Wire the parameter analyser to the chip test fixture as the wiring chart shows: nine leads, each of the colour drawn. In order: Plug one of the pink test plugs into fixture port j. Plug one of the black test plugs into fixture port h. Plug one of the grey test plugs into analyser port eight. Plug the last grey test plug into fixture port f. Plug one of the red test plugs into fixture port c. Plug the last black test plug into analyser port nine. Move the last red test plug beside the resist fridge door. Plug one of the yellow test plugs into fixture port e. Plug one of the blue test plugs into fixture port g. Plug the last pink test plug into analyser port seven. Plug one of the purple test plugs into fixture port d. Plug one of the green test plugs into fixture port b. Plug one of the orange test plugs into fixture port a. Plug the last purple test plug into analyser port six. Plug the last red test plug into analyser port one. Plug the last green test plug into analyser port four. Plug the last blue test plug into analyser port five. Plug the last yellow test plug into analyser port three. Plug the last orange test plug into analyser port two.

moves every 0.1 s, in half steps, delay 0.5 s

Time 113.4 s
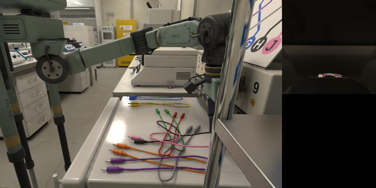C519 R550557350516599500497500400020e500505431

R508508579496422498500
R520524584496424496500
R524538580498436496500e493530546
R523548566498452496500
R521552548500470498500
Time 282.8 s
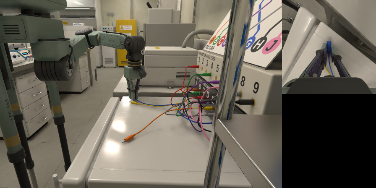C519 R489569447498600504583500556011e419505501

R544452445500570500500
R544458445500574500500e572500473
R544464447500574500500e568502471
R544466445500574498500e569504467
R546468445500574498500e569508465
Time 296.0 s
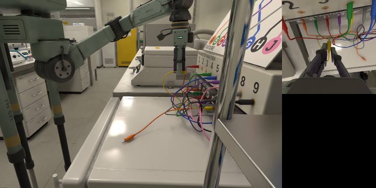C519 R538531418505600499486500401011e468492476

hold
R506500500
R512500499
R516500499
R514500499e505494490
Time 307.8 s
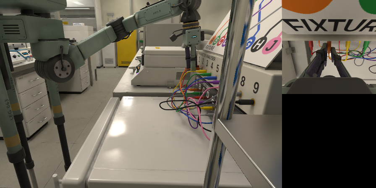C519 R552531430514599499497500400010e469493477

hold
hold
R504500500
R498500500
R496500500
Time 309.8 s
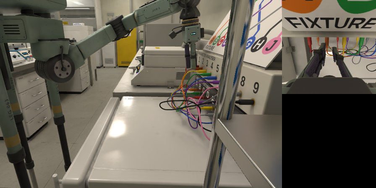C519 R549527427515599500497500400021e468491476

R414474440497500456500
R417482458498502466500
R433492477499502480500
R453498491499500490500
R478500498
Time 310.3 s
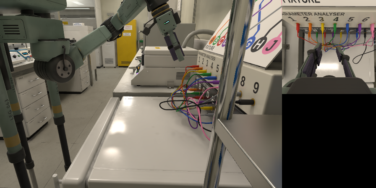C519 R530516408549587499497501400049e460492483

hold
R500500500
hold
hold
hold
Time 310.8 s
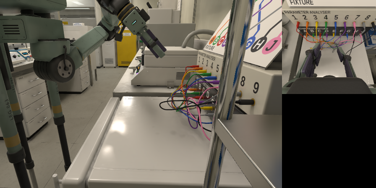C519 R513513400568574498497500400051e454493486

hold
hold
hold
hold
hold
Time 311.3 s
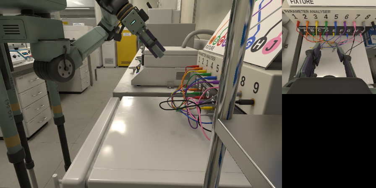C519 R512513400567574498497500400051e454493487

hold
hold
hold
hold
hold
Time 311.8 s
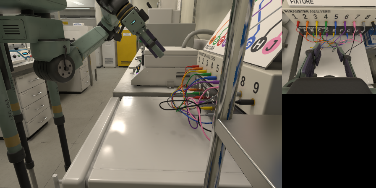C519 R512513400567574498497500400051e454493487

done
